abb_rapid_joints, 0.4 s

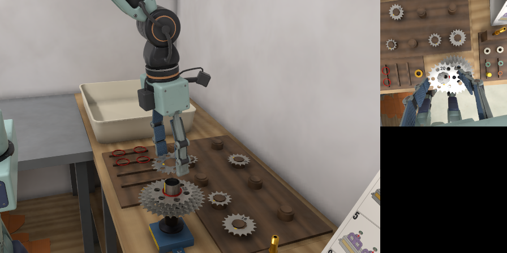R joints 61 17 50 127 -17 37 -9, 410 -96 190, 11 2 -99, 15 -99 0, 83. Torso joints 435. Base. Camera 171 -753 574, 36 84 -41, 93 -38 3
MoveAbsJ [60.9,16.9,49.8,126.7,-17.0,37.4,-8.8], vmax, fine, tool0;
g_MoveTo 82.8;
Set_torso [435.2];
Set_base [0.0,0.0,0.0];

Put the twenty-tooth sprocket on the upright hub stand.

MoveAbsJ [64.6,18.8,47.3,128.1,-19.1,34.6,-15.1], vmax, fine, tool0;
g_MoveTo 77.0;
Set_base [0.0,-0.2,0.0];
